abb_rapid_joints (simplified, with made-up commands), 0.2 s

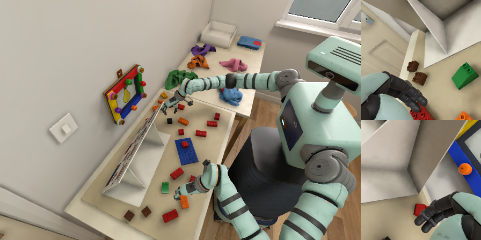R joints 60 39 -37 79 69 -78 42, 648 -170 101, -1 0 -100, 95 32 -1, 41, tips 12 12 104, 18 66 105, 3 67 105. L joints 44 64 -39 119 68 -107 111, 505 282 104, 0 0 -100, -92 -38 0, 41, tips 13 -12 105, 18 -66 106, 4 -67 105. Torso joints 210. Base. Camera 539 528 868, 4 -65 -76, -99 -14 6
T_ROB_R: MoveAbsJ [60.4,39.3,-37.5,78.7,69.3,-78.0,42.3], v10, fine, tool0;
T_ROB_R: g_MoveTo 41.4;
T_ROB_R: Set_thumb [12.2,12.4,104.2];
T_ROB_R: Set_index [17.7,66.2,105.1];
T_ROB_R: Set_middle [3.1,66.5,104.9];
T_ROB_L: MoveAbsJ [43.6,63.6,-38.7,119.4,68.5,-106.7,111.1], v10, fine, tool0;
T_ROB_L: g_MoveTo 41.3;
T_ROB_L: Set_thumb [12.8,-12.4,104.6];
T_ROB_L: Set_index [17.7,-65.8,105.5];
T_ROB_L: Set_middle [3.6,-66.7,105.4];
Set_torso [210.2];
Set_base [0.0,0.0,0.0];

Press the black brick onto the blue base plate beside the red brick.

T_ROB_R: MoveAbsJ [61.0,40.7,-35.9,82.4,70.1,-81.0,44.7], v200, fine, tool0;
T_ROB_R: g_MoveTo 42.0;
T_ROB_R: Set_thumb [12.3,12.1,104.2];
T_ROB_R: Set_index [17.7,66.8,105.1];
T_ROB_R: Set_middle [3.2,67.1,104.9];
T_ROB_L: MoveAbsJ [44.2,65.2,-36.7,121.9,70.6,-108.7,112.6], v200, fine, tool0;
T_ROB_L: g_MoveTo 41.1;
T_ROB_L: Set_thumb [12.9,-12.3,104.6];
T_ROB_L: Set_index [17.7,-65.5,105.5];
T_ROB_L: Set_middle [3.6,-67.2,105.3];
Set_torso [183.8];
